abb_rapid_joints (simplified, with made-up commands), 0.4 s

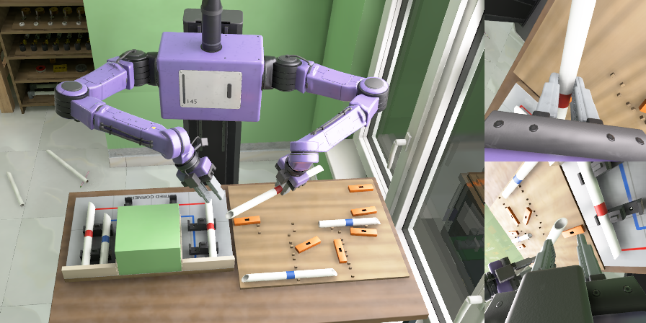R joints 104 34 81 104 89 62 -117, 495 25 177, 13 53 -84, -19 -82 -55, 34. L joints 103 67 75 116 -34 -107 27, 399 234 119, -26 -18 -95, 77 55 -32, 21. Torso joints 699. Base. Camera 1578 57 1349, -72 3 -69, 0 100 4
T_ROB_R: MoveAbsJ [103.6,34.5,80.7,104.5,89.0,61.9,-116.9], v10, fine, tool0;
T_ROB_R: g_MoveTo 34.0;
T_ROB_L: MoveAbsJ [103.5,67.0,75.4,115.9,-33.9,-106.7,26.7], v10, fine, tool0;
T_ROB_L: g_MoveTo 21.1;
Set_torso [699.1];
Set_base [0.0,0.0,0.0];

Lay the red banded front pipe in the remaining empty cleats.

T_ROB_R: MoveAbsJ [102.7,44.8,85.5,117.5,83.1,47.3,-96.2], v150, fine, tool0;
T_ROB_L: MoveAbsJ [104.5,53.8,78.7,105.2,-20.8,-91.5,42.8], v300, fine, tool0;
T_ROB_L: g_MoveTo 0.0;
Set_torso [699.9];
